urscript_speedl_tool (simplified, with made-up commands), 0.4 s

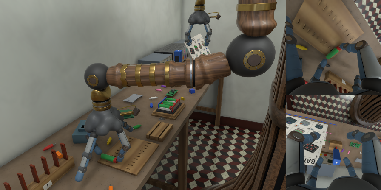R 330 236 1378, 0 100 0, -87 0 -49, 121, tips 0 -70 179, 70 0 179, 0 70 179, -70 0 179. L -144 476 624, 0 100 0, 88 0 -48, 70, tips 0 44 179, 146 0 158, 0 -45 179, -144 0 159. Base. Camera 513, -2 39 92, 100 5 0

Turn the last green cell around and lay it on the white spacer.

right: speedl(in_tool([0.000, 0.000, 0.000, 0.00, 0.00, 0.00]), a=5)
right: rq_move(97)
right: set_thumb([0.000, 0.000, 0.000])
right: set_index([0.000, 0.000, 0.000])
right: set_middle([0.000, 0.000, 0.000])
right: set_ring([0.000, 0.000, 0.000])
left: speedl(in_tool([-0.001, 0.001, 0.009, 0.00, 0.00, 0.00]), a=5)
left: rq_move(165)
left: set_thumb([0.000, -0.003, 0.000])
left: set_index([0.000, 0.000, 0.000])
left: set_middle([0.000, 0.005, 0.000])
left: set_ring([0.000, 0.000, 0.000])
set_base([0.000, 0.000, 0.000])
